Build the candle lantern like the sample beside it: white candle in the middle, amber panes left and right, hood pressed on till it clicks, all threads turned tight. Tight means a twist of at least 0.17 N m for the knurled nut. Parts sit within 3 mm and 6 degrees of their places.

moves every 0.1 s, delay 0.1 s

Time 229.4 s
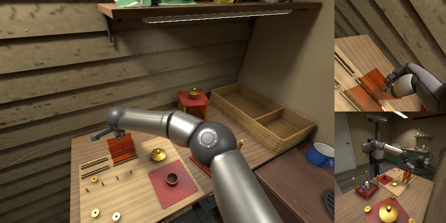C537 R448618361500600500457500590002t512531605i518545606m504546605r489546602e521559301

R500500499500500500500t500502499i500498499m500501500r501494500
Rt501506498i500498499m500501500r501497500
Rm500501499
Rt501506498
hold
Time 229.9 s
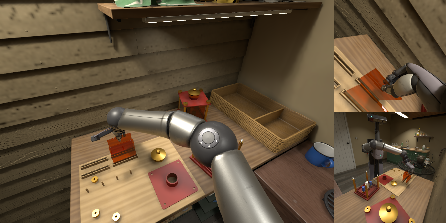C537 R448618361500600500457500590002t513530605i518544605m504546605r490543603e521559301

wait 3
Rt500505499
hold
hold
R500494500
R500486500
R502470500500501500500
R506455499500502500500e507482496
R513443499500504500500e512476494
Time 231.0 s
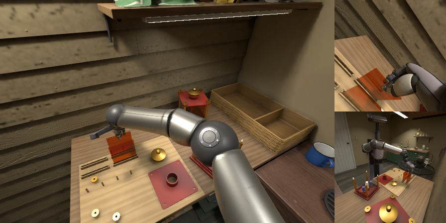C537 R449613361500600500458500591002t513531605i518544606m504546605r490543603e522555299

R521437499500506500500r500498499e516473493
R529438500500509500500e521470490
R537442500500511500500e525470489
R547454500500515500500e532472488
